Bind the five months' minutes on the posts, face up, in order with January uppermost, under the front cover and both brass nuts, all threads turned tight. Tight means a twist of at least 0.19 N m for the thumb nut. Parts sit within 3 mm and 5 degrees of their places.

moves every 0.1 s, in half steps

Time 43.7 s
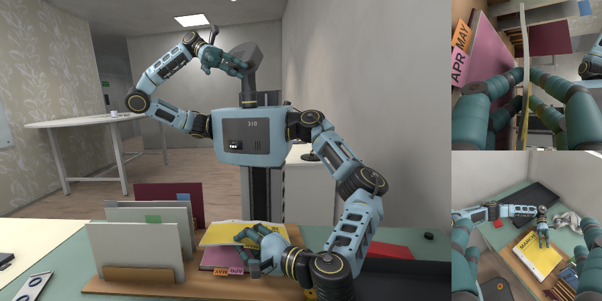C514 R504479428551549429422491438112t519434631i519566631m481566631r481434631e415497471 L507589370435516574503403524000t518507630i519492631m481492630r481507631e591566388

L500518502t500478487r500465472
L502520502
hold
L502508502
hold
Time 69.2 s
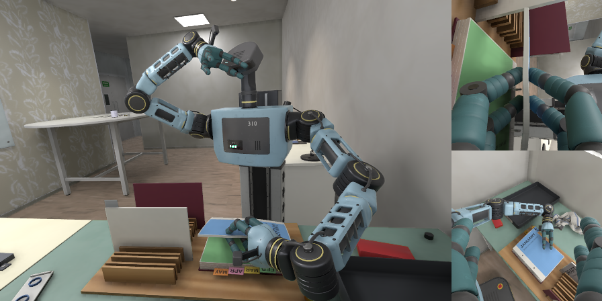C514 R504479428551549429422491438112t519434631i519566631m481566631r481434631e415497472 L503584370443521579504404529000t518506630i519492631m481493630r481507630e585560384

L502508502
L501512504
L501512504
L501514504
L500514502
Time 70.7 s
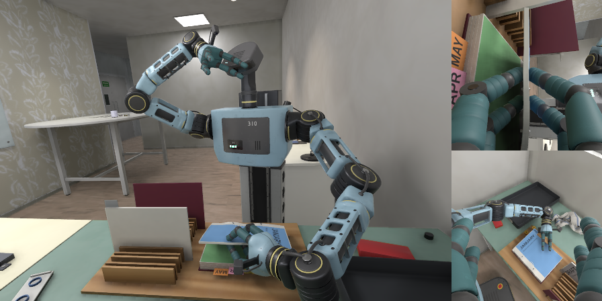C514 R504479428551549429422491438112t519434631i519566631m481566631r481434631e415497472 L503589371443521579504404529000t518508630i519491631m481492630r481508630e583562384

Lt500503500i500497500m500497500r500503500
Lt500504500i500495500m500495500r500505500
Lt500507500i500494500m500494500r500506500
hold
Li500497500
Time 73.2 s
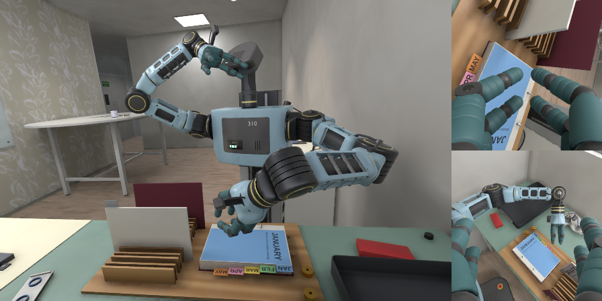C514 R504479428551549429422491438112t519434631i519566631m481566631r481434631e415497472 L498569364449566555477428566008t518512630i519488630m481488630r481512630e588543379

L476414601438516532500t500502501e563466509
L467420608436518531500r500501501
L458428612438518532500
L440438619438518532500
L424450623442516530500
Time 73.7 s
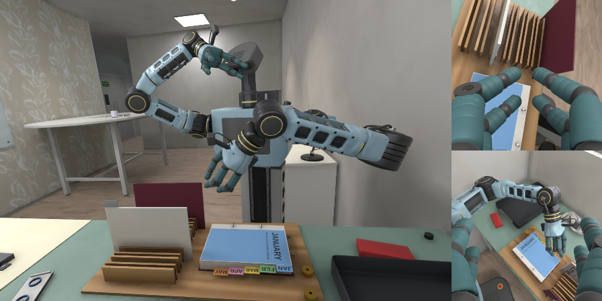C514 R504479428551549429422491438112t519434631i519566631m481566631r481434631e415497471 L490553386438574527498464593012t518514631i519486631m481486631r481514631e596537380

L409466622448514527500
L398480620455512525500
L390494615460512521500
L386506608464510518500
L384520591473508516500
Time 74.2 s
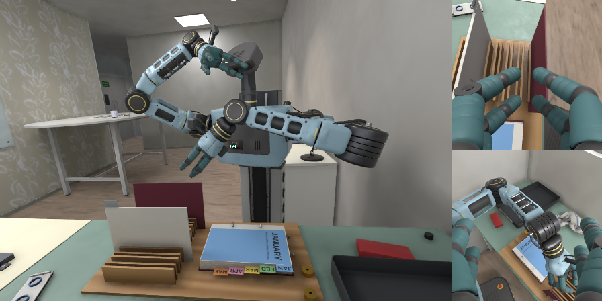C514 R504479428551549429422491438112t519434631i519566631m481566631r481434631e415497471 L472550405431571512508491599012t518514631i519486631m481486631r481514631e580533377

L390532572480506511500
L410536547488504508500
L434532527
L461522513
hold
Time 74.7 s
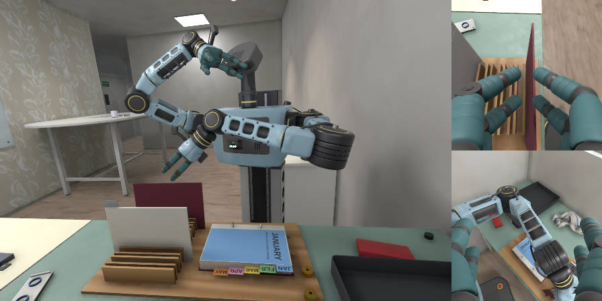C514 R504479428551549429422491438112t519434631i519566631m481566631r481434631e415497471 L454556414427568508511500599012t518514631i519486631m481486631r481514631e563533378

hold
L500502500
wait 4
L504500501
hold
hold
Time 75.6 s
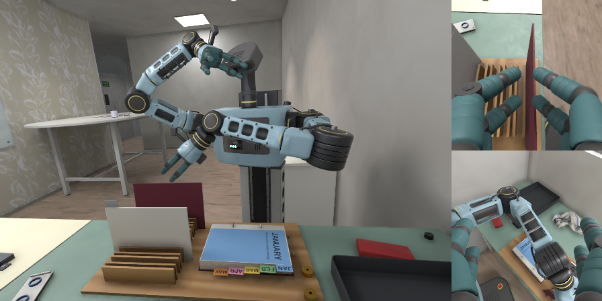C514 R504479428551549429422491438112t519434631i519566631m481566631r481434631e415497471 L454557414427568508511500599012t518514631i519486631m481486631r481514631e562534378

hold
L499504506496500499500
L496512513494500501500
L493522519492500501500
L488532522490500500500e483502503
L487540518
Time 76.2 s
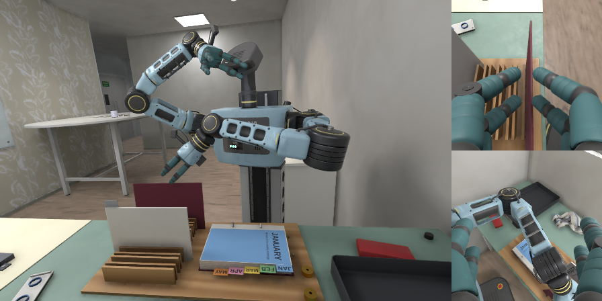C514 R504479428551549429422491438112t519434631i519566631m481566631r481434631e415497471 L453559416427568506511503599012t518514631i519486631m481486631r481514631e560534379

L484544511
L483546505
L483546503
L486540502
L489532502500500502500
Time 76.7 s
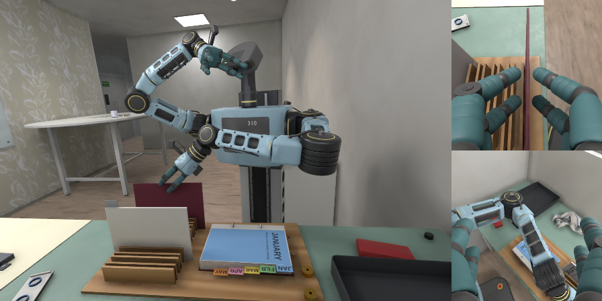C514 R504479428551549429422491438112t519434631i519566631m481566631r481434631e415497472 L449568417427568504511506599012t518514631i519486631m481486631r481514631e557537380

L494520501
hold
hold
Lt500495500i500505500m500505500r500495500
L502500502
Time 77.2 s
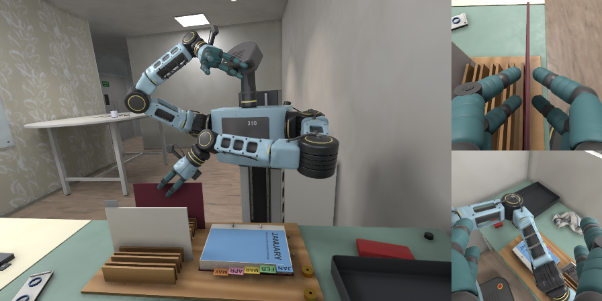C514 R504479428551549429422491438112t519434631i519566631m481566631r481434631e415497472 L448571417427568504511506599010t518513631i519487631m481487631r481513631e556539380

Lt500495500i500505500m500505500r500495500
Lt500495500i500505500m500505500r500495500
Lt500495500i500505500m500505500r500495500
Lt500495498i500508497m500507497r500493497
Lt500486492i500522487m500522487r500479488
Lt500478485i500534475m500534475r500467476
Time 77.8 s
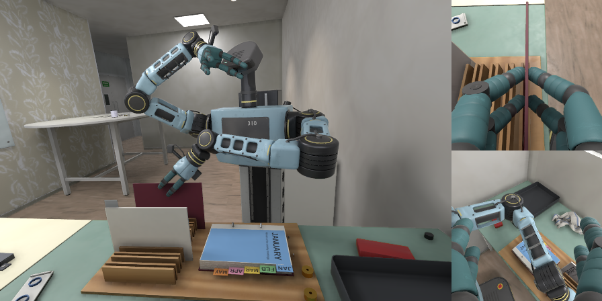C514 R504479428551549429422491438112t519434631i519566631m481566631r481434631e415497472 L448571417427568504511506599000t518507631i519493631m481493631r481506631e556539380

Lt500476483i500536472m500536472r500465473
Lm500535473
Lt500477485r500466474
L504496501
L508488499
L514474498
L527448499
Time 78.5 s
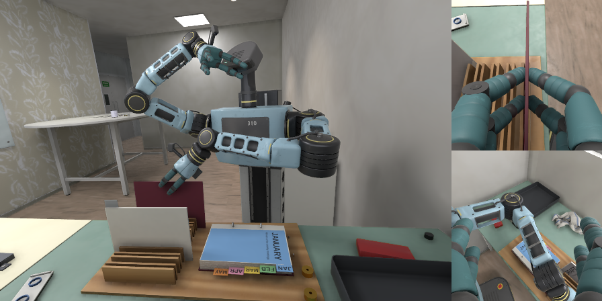C514 R504479428551549429422491438112t519434631i519566631m481566631r481434631e415497472 L449569417427568504511506599000t518506630i519494631m481493630r481506630e557538380

L541424495502500500500
L566414481511500498500
L591418467519500497500
L615440449531500495500
L629464435540502495500
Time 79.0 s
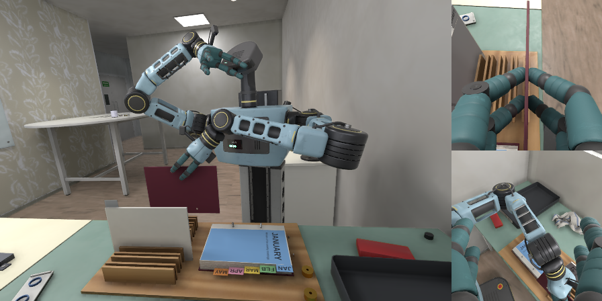C514 R504479428551549429422491438112t519434631i519566631m481566631r481434631e415497472 L464555412428568511511495599000t518506630i519494631m481493630r481506630e570534377

L636486429546502494500
L639498425550502495500
L641506425552502493500
L639512423554502493500
L632520420556502494500
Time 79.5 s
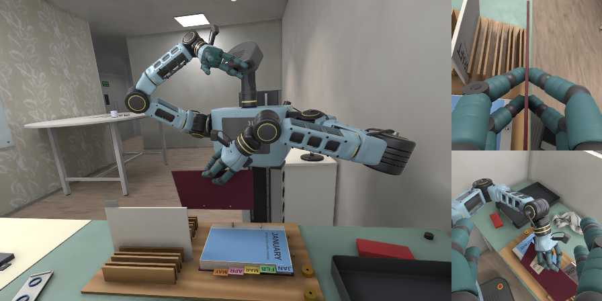C514 R504479428551549429422491438112t519434631i519566631m481566631r481434631e415497472 L490555397431564534511463592000t518506630i519494631m481493631r481506630e599540381

L620526418558502492500
L598536418560502492500
L575542420562502493500
L550552422564502493500
L530558424562500493500
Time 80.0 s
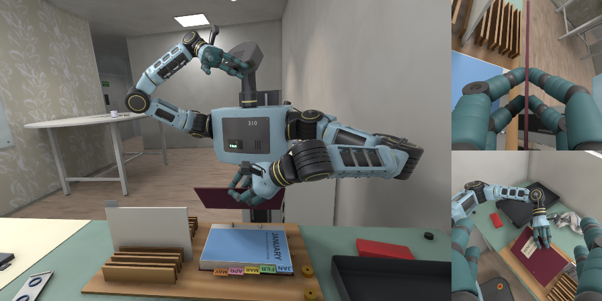C514 R504479428551549429422491438112t519434631i519566631m481566631r481434631e415497472 L506561384434550555510432573000t518506630i519494631m481493631r481506630e610546387

L514566429563500491500
L505572436563500491500
L501578445558502492500
L500580455552500493500
L499574471538500494500t500478487e443532492
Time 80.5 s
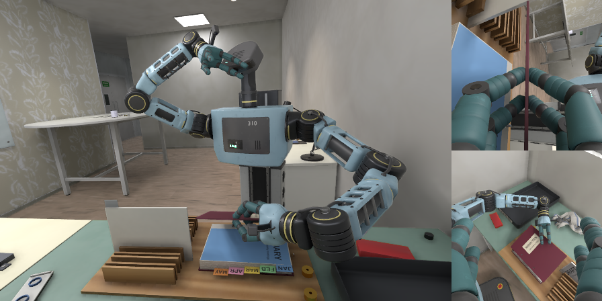C514 R504479428551549429422491438112t519434631i519566631m481566631r481434631e415497472 L508576370436526573506408538000t518506630i519494631m481493631r481506630e598555385

L499560484523500496500
L501540496
L500520500504500499500
hold
hold
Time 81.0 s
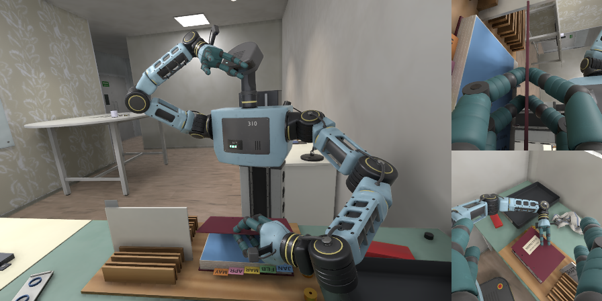C514 R504479428551549429422491438112t519434631i519566631m481566631r481434631e415497472 L508582369437521575505405531000t518506630i519494631m481493631r481506630e593558384

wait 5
L499498504
hold
hold
hold
L500504502
L500510502
L500514502
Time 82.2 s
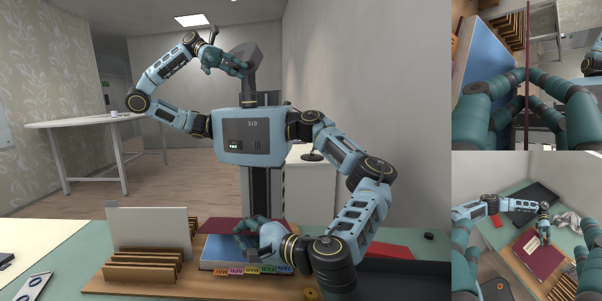C514 R504479428551549429422491438112t519434631i519566631m481566631r481434631e415497471 L507583369437521574505405531000t518506630i519494631m481493631r481506630e593558384

L500514502m500535472
L500514502
L500514502500502500500
L500514502
L500514502
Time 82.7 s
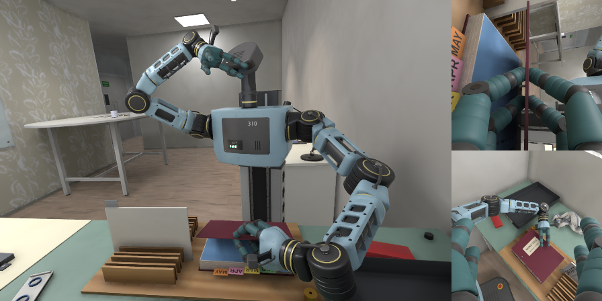C514 R504479428551549429422491438112t519434631i519566631m481566631r481434631e415497471 L507586369437521575505405531000t518506630i519494631m481493630r481506630e592559384

hold
hold
hold
hold
Lt500483491i500528481m500528481r500473482
Lt500494497i500510495m500511495r500490495
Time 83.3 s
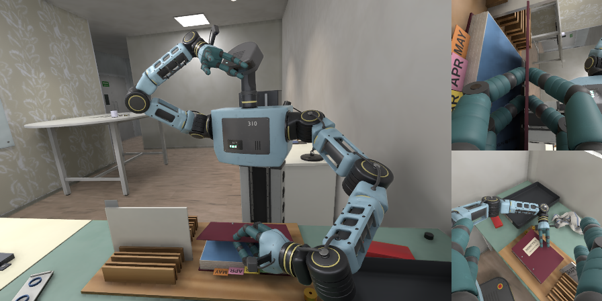C514 R504479428551549429422491438112t519434631i519566631m481566631r481434631e415497471 L507587369437521575505405531000t518507630i519494631m481493630r481506630e591560384

Lt500501500i500499500m500499500r500501500
Lt500503500i500497500m500497500r500503500
Lt500504500i500495500m500495500r500505500
Lt500508500i500492500m500493500r500508500
Lt500506501i500492500m500494500
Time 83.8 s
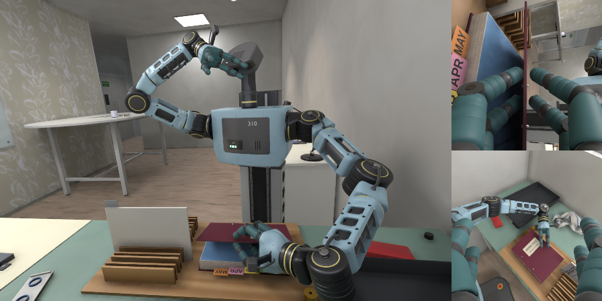C514 R504479428551549429422491438112t519434631i519566631m481566631r481434631e415497471 L507587369437521575505405531006t518511630i519489631m481489631r481510631e591560384

Li500493500
Lm500499500
L500500500499498496500i500501500
L498502498497498491500
L497506491493496481500
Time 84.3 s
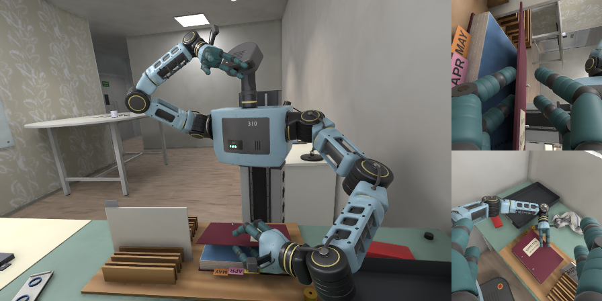C514 R504479428551549429422491438112t519434631i519566631m481566631r481434631e415497471 L507588369437522575503405531018t518516631i519482631m481483631r481516631e591559384

L497508485489494472500
L496510479484492463500
L494510475481490458500
L494512475481490456500m500502499
L492512474481490458500
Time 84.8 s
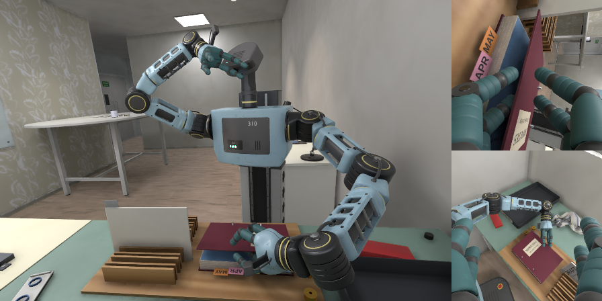C514 R504479428551549429422491438112t519434631i519566631m481566631r481434631e415497471 L506590365441540570483409538017t518516631i519483631m481483631r481516631e590554382

L494510477486492465500
L494506475488494474500
L497500471
L497490469
L499460471
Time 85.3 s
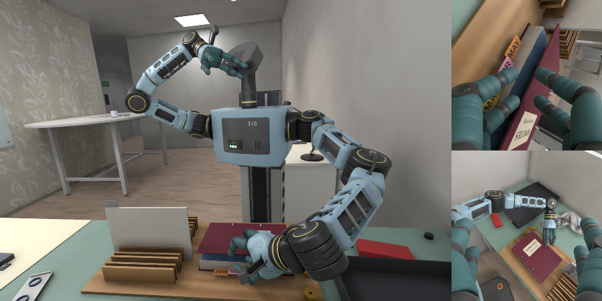C514 R504479428551549429422491438112t519434631i519566631m481566631r481434631e415497472 L505592359448557563464418544017t518516631i519483631m481484631r481516631e586550380

L502430478496500499500t500506500i500495500m500495500r500506500
L515412484487504506500t500510500i500491500m500490500r500509500
L532412493473508514500
L551438501460514521500r500505500
L566468507448518527500
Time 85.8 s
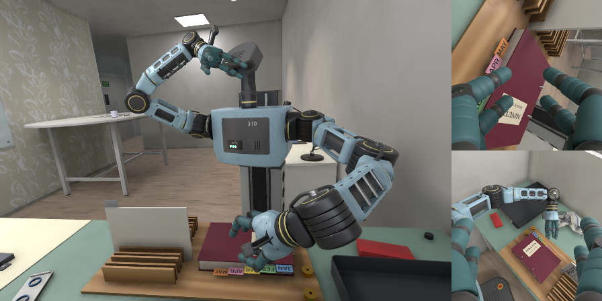C514 R504479428551549429422491438112t519434631i519566631m481566631r481434631e415497472 L509578355447561558469422554034t518525631i519475631m481476631r481524631e591545380

L573494513444520531500
L577508514442522532500e612490544
L576514515440522532500
L576516515440522530500
L576518517440522530500
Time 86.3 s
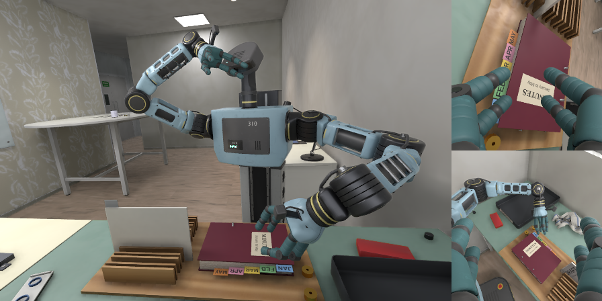C514 R504479428551549429422491438112t519434631i519566631m481566631r481434631e415497471 L521579357440568542491442581035t518526631i519474631m481475631r481525631e612543388

L576518517440522530500
L578518518440522532500
L576520515442522530500
L573528515444520529500
L563540513451518524500
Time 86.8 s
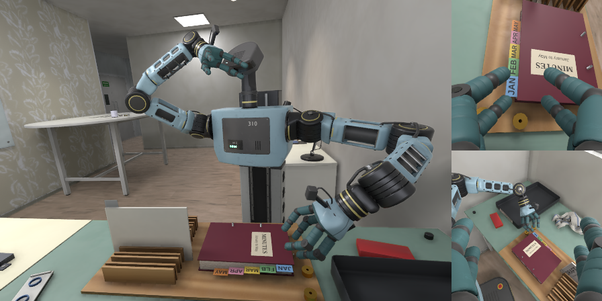C514 R504479428551549429422491438112t519434631i519566631m481566631r481434631e415497471 L537583359429567521513483598035t518526631i519474631m481475631r481525631e630538402

L545546510464512518500
L525544506480508511500
L511530504
hold
hold
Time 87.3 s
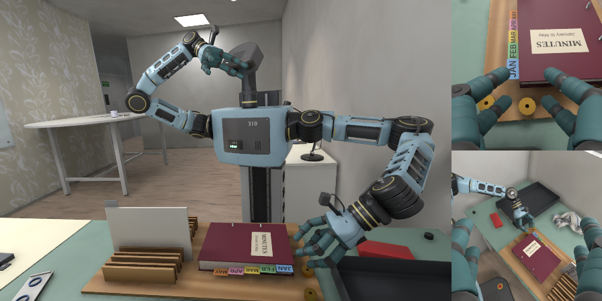C514 R504479428551549429422491438112t519434631i519566631m481566631r481434631e415498471 L543590360425564515520500598035t518526631i519474631m481475631r481525631e634536407

hold
hold
hold
L498510502
L498524502
L497538504
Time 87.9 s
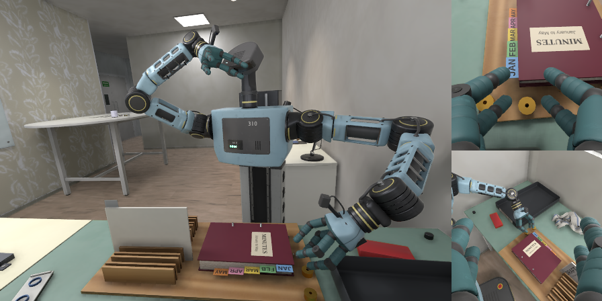C514 R504479428551549429422491438112t519434631i519566631m481566631r481434631e415497471 L543592360425564515520500598035t518526631i519474631m481475631r481525631e634536407

L499544504
L499542504
L499536504
L500524502
hold
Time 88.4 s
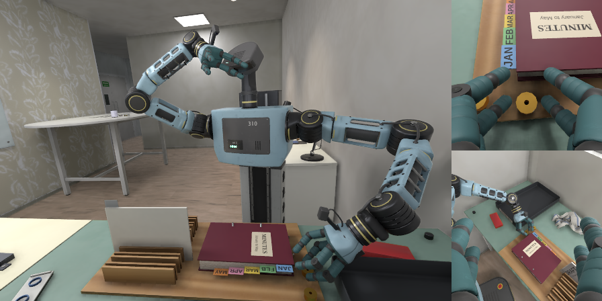C514 R504479428551549429422491438112t519434631i519566631m481566631r481434631e415497471 L543600360425564515520500598035t518526631i519474631m481475631r481525631e632539406

hold
Lt500494500i500506500m500505500r500494500
Lt500495500i500504500m500504501r500496500
Lt500495499i500508498m500507499r500493498
Lt500495500i500505500m500504500r500496500
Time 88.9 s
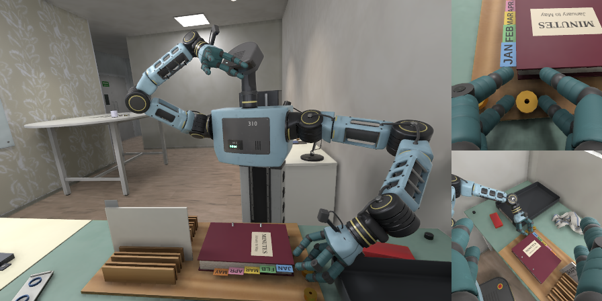C514 R504479428551549429422491438112t519434631i519566631m481566631r481434631e415497471 L543600360425564515520500598026t518521631i519479631m481479631r481521631e632539406

Lt500495500i500505500m500505500r500496500
Lt500496500i500504500m500499500r500501500
Lt500499499i500502499m500503499r500497499
Lt500495498i500508497m500510497r500489497
Lt500491496i500514494m500518494r500482494
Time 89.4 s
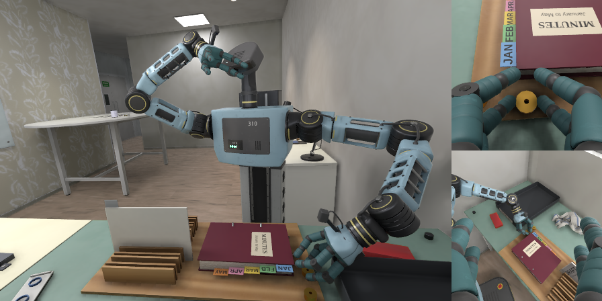C514 R504479428551549429422491438112t519434631i519566631m481566631r481434631e415497471 L543600360425564515520500598010t518514630i519488629m481480631r481519631e632539406

Lt500490496i500516493m500520492r500480492
Li500511495
Li500505498
Lt500503502i500496502m500510497r500490497
Lt500507503i500490504m500504499r500497499
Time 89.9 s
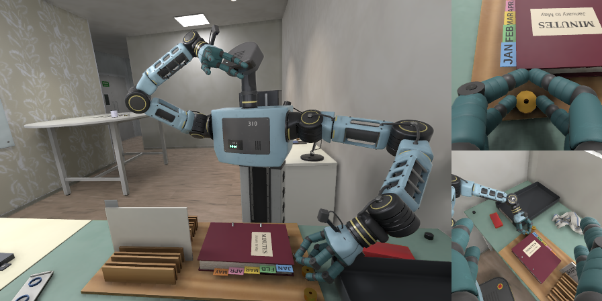C514 R504479428551549429422491438112t519434631i519566631m481566631r481434631e415497471 L543600360425564515520500598000t518510628i519494627m481481631r481519631e632539406

hold
Lt500500499i500500499m500511496r500489496
Lt500492497i500511495m500518493r500482493
Lt500491496i500513494m500520492r500480492
Li500509497r500481493
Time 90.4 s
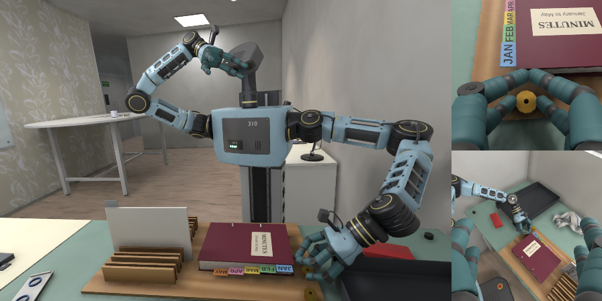C514 R504479428551549429422491438112t519434631i519566631m481566631r481434631e415497471 L543600360425564515520500598000t518508627i519496626m481481631r481518630e632539406

Lt500499500i500501500m500515495r500486495
Lt500506503i500491504m500505499r500496499
Lt500507503m500504499r500497500
Lt500503501i500495502m500507498r500494498
Lt500496498i500506497m500515495r500485495
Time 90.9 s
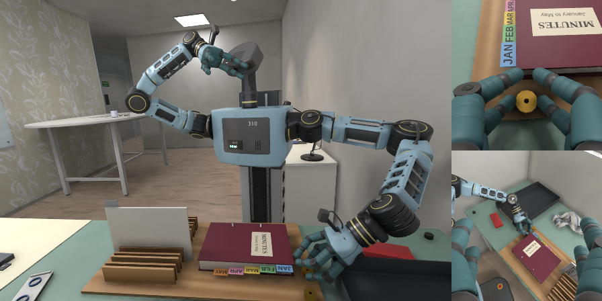C514 R504479428551549429422491438112t519434631i519566631m481566631r481434631e415497471 L543600360425564515520500598008t518513630i519489629m481480631r481519631e632539406

Lt500491496i500512494m500520492r500480492
Lt500493497
Li500506497
Lt500503501i500496502m500510497r500491497
Lt500507503i500491504m500504499r500497500
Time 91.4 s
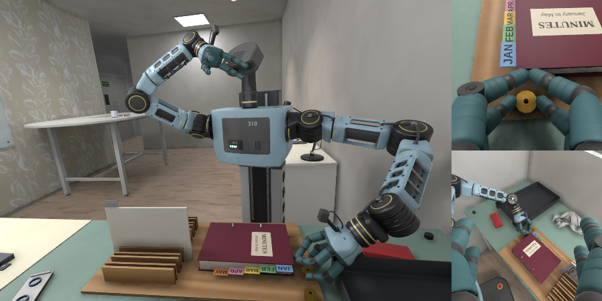C514 R504479428551549429422491438112t519434631i519566631m481566631r481434631e415497471 L543600360425564515520500598000t518510628i519494627m481481631r481519631e632539406

Lr500497499
Lt500499500i500500499m500511496r500489497
Lt500492497i500510495m500518493r500482493
Lt500491496i500512494m500519492r500481492
Lt500495497i500509496
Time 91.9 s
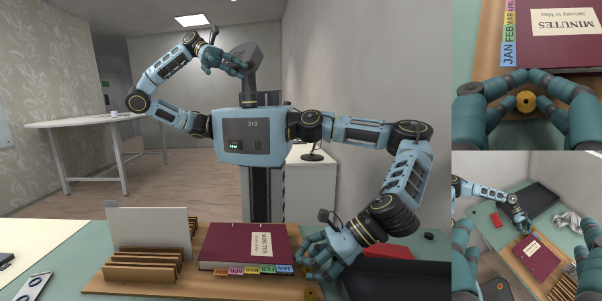C514 R504479428551549429422491438112t519434631i519566631m481566631r481434631e415497471 L543600360425564515520500598000t518508628i519495626m481481631r481518630e632539406

Lt500500499i500501500m500515495r500486495
Lt500507503i500492504m500505499r500496499
Li500491504m500504499r500497499
Lt500503501i500495502m500507497r500494498
Lt500495498i500506497m500515494r500486495
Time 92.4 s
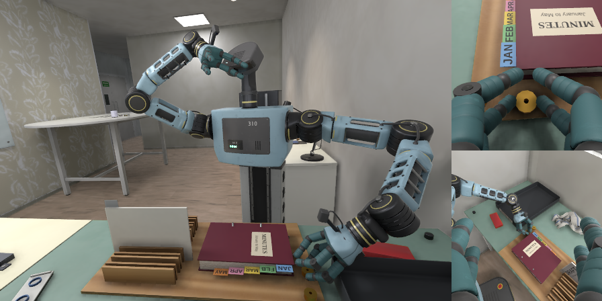C514 R504479428551549429422491438112t519434631i519566631m481566631r481434631e415497471 L543600360425564515520500598008t518513630i519489629m481481631r481519631e632539406

Lt500491496i500512494m500520492r500481492
Lt500493497r500481493
Li500506498r500482493
Lt500503501i500496502m500510497r500491497
Lt500507503i500491504m500503499r500497500
Li500491503m500504499
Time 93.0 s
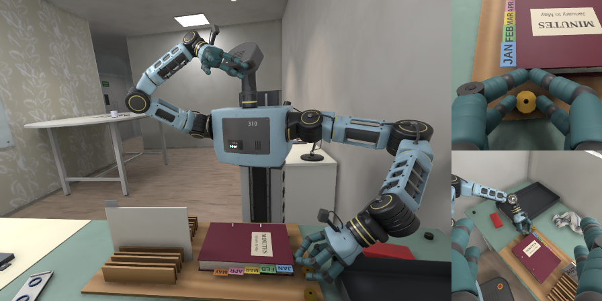C514 R504479428551549429422491438112t519434631i519566631m481566631r481434631e415497471 L543600360425564515520500598002t518511629i519493628m481481631r481519631e632539406

Lt500499500i500500499m500511497r500490497
Lt500492497i500510495m500518493r500482493
Lt500492496i500512494m500519492r500481492
Li500509496
Lt501500500i500501500m500515495r500486495
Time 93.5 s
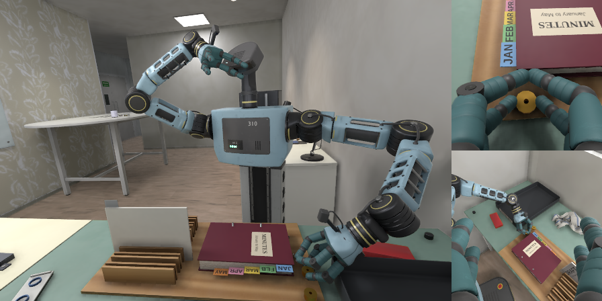C514 R504479428551549429422491438112t519434631i519566631m481566631r481434631e415497471 L543600360425564515520500598000t518508627i519495626m481481631r481518630e632539406

Lt500506503i500491504m500504499r500496499
Lt500507503m500503499r500497499
Lt500503501i500495502m500507498r500494498
Lt500496498i500506498m500515495r500486495
Lt500491496i500512494m500520492r500481492
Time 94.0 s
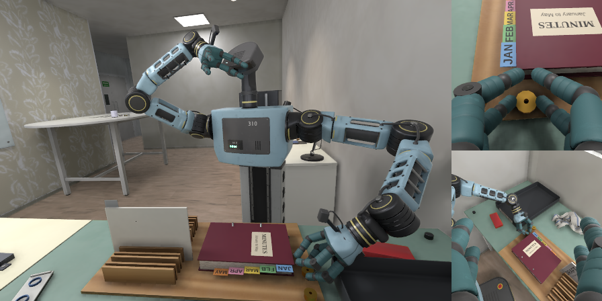C514 R504479428551549429422491438112t519434631i519566631m481566631r481434631e415497471 L543600360425564515520500598006t519512629i519490628m481481631r481518631e632539406

Li500511495r500482493
Li500506497r500482493
L500496502t500503502i500496502m500510497r500491498
L500486502t500507503i500491504m500503499r500497500
L499470504r500497499
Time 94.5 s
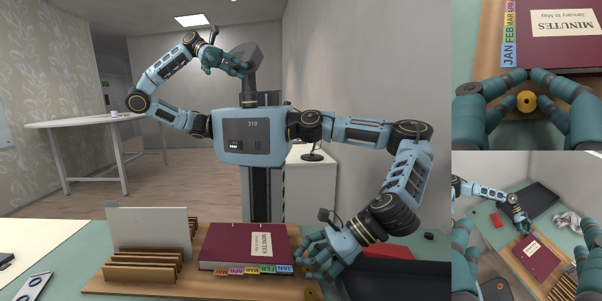C514 R504479428551549429422491438112t519434631i519566631m481566631r481434631e415497471 L543600360425564515520500598002t519511629i519492627m481481631r481519631e632539406

L497442506t500500499i500501500m500510496r500489496
L494418513498502500500t500492497i500510495m500518493r500482493
L477416541498510500500t500492496i500512494m500519492r500481492
L459430574500516500500t500495498i500508496r500482493
L442454601500522500500t500499500i500501500m500515495r500486495
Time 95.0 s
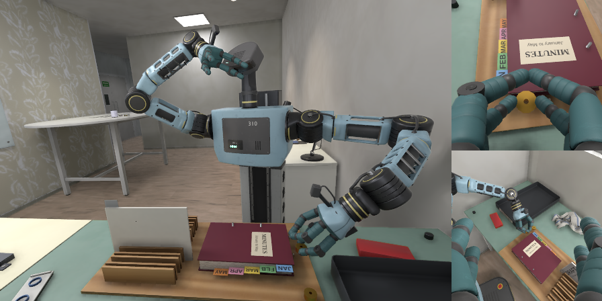C514 R504479428551549429422491438112t519434631i519566631m481566631r481434631e415497471 L539586367426564518524500597000t519508627i519496626m481481631r481518630e634535408

L433474618500526500500t500506503i500492504m500504499r500496499
L427486625500528500500t500507502i500491503m500503499r500497499
L427492627500530500500t500504501i500495502m500507498r500494498
L430498622502528500500t500496498i500506497m500515495r500486495
L438502609502526502500t500491496i500512494m500520492r500482492
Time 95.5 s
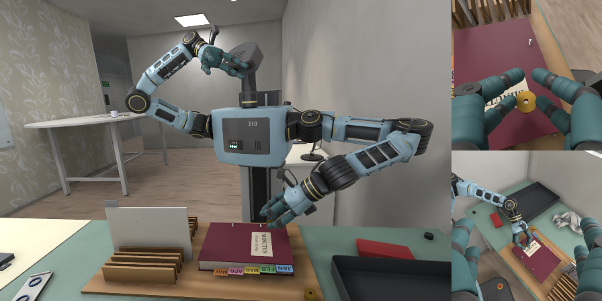C514 R504479428551549429422491438112t519434631i519566631m481566631r481434631e415497471 L526584390431565531541500591003t519511628i519492628m481481631r481518630e633537406

L453512581502518502500t500492497i500511495r500482493
L471520552t500496499i500506497
L485518528500506500500t500503502i500496502m500510497r500491498
Lt500507503i500490504m500503499r500498500
hold
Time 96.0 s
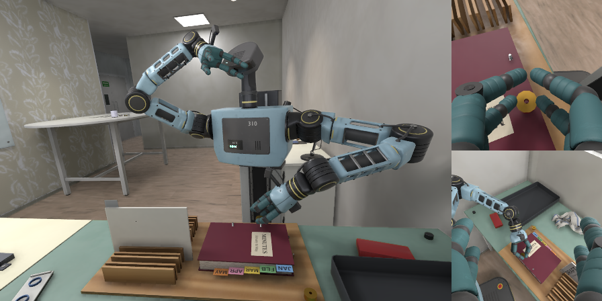C514 R504479428551549429422491438112t519434631i519566631m481566631r481434631e415497471 L521587399432564536547500588006t519513630i519490628m481481631r481519631e630541403

Lt500500499i500501500m500510496r500490496
Lt500492497i500511495m500518493r500482493
Lt500491496i500513494m500519492r500481492
Lt500495498i500508496r500482493
Lt500499499i500502499m500515494r500485494
L502502502t500506502i500492503m500505498r500495498
